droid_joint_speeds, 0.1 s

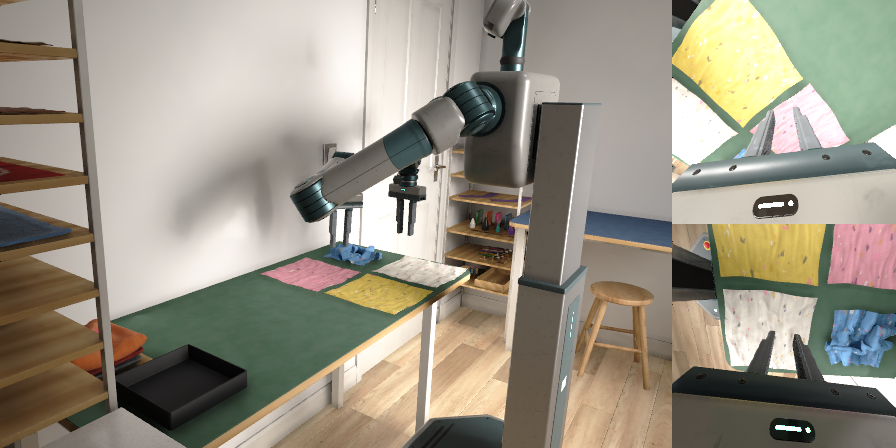R joints 89 29 -122 127 -112 65 17, 425 -123 935, 0 0 -100, 100 -7 0, 34. L joints 50 36 -66 117 57 -100 39, 509 157 935, 5 -1 -100, 52 86 2, 34. Torso joints 856. Base. Camera -464 1469 1396, 58 -78 -24, -80 -61 2

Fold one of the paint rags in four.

[-0.16, -0.27, 0.04, 0.07, -0.15, 0.13, 0.30, 0.73, -0.13, 0.23, -0.15, 0.39, -0.10, 0.06, -0.31, 0.73, 0.000, 0.000, 0.000, 0.00]
